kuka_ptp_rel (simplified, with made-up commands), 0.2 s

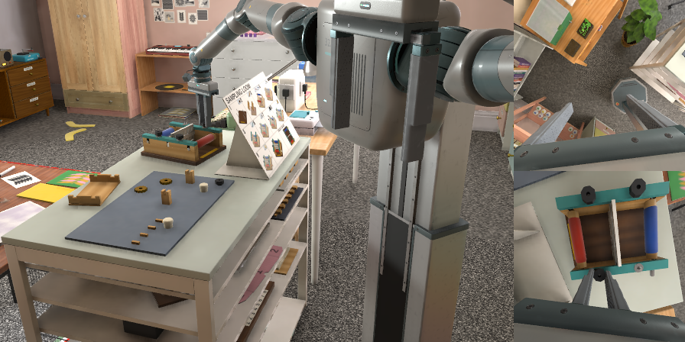R joints 59 102 -116 51 -43 55 -87, 100 -945 106, 0 0 -100, 32 -95 0, 26. L joints 120 75 -82 123 -61 116 -125, 384 418 496, 0 0 -100, 0 -100 0, 128. Torso joints 854. Base. Camera 780 899 698, -41 -83 -38, -89 45 -2

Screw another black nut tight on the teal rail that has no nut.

R: PTP_REL {A1 -3.03, A2 -0.53, A3 1.01, A4 -0.33, A5 2.43, A6 -0.47, A7 22.17}
R: GRIP(0.0)
